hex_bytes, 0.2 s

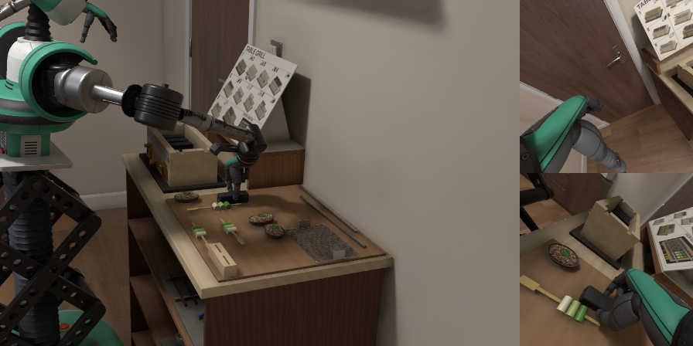R -47 667 1645, -1 100 0, -37 0 93, 14, tips 15 26 124, 15 66 125, 7 44 71, -10 40 63, -21 39 57. L -573 336 2268, 0 100 0, -85 0 -53, 96, tips 15 12 123, 21 -106 124, 4 -106 125, -13 -107 122, -28 -104 102. Base. Camera 1525, 2 34 94, 100 -5 0

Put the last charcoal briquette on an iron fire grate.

80680D744800800800FF98008008008027EE7F98008017F28007FF7F27FD8077F1800800800800800800000800800800800800800800800800800800800800800800800800800
